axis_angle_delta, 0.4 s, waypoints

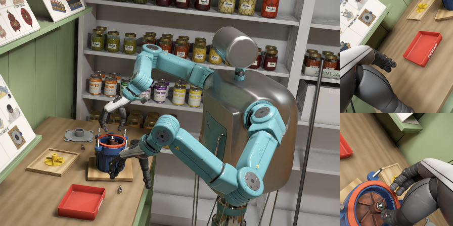R 484 -189 1055, 0 0 -100, 100 -9 0, 38, tips 15 20 124, 24 73 125, 7 73 125. L 528 291 1090, 0 0 -100, -71 71 0, 96, tips 15 12 123, 21 -106 124, 4 -106 125. Base. Camera 861 1459 1760, -33 -88 -35, -94 31 9

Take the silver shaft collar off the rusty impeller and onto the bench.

right position: 0.0 0.0 -2.7; rotation: 0.05 -0.09 0.99 1.1; gripper: 3.0; thumb: 0.0 0.4 0.0; index: 0.0 -0.4 0.0; middle: 0.0 -0.4 0.0
left position: 0.0 0.0 0.0; rotation: -0.16 0.94 -0.31 0.2
base: 0.0 0.0 0.0
